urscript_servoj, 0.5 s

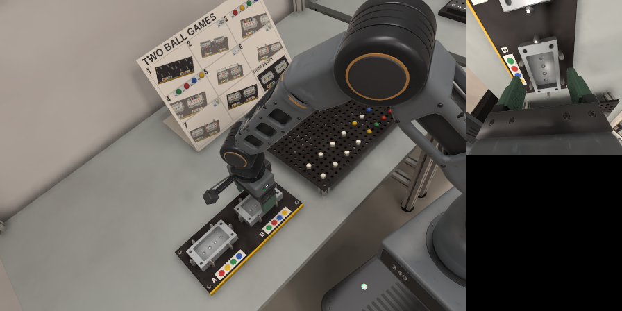R joints 56 35 109 -1 36 -65, 299 -363 30, -1 0 -100, 17 -99 0, 74. Torso joints 503. Base. Camera 459 50 751, -19 -59 -78, -83 52 -19
servoj([0.9841, 0.6063, 1.9095, -0.0177, 0.6268, -1.1369])
rq_move(54)
set_torso([0.503])
set_base([0.000, 0.000, 0.0000])

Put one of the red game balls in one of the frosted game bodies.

servoj([1.0092, 0.5639, 1.9396, -0.0262, 0.6433, -1.1553])
rq_move(162)
set_base([0.000, 0.000, 0.0005])
